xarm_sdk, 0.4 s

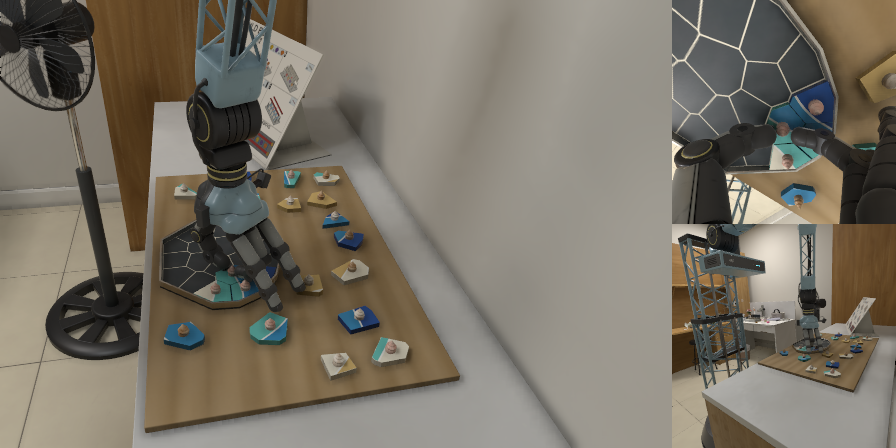R 544 95 36, 0 -1 -100, 62 -79 1, 16, tips 0 -21 158, 30 116 164, 0 18 160, -30 116 164. Base. Camera 441 -645 615, 30 78 -54, 94 -32 6
arm.set_servo_cartesian([544.1, 95.4, 35.9, 179.6, 0.4, 38.2])
arm.set_gripper_position(88)
arm.move_thumb(0.0, -21.1, 158.3)
arm.move_index(30.3, 116.0, 164.0)
arm.move_middle(0.0, 18.1, 160.2)
arm.move_ring(-30.3, 116.1, 164.0)
base.move(0.0, 0.0, 0.0)

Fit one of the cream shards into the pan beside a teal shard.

arm.set_servo_cartesian([551.4, 94.2, 59.5, 179.4, 0.6, 40.1])
arm.set_gripper_position(94)
arm.move_thumb(0.0, -20.9, 158.4)
arm.move_index(30.3, 124.2, 157.1)
arm.move_middle(0.0, 18.8, 160.2)
arm.move_ring(-30.3, 123.6, 158.0)
base.move(0.1, 0.0, 0.0)
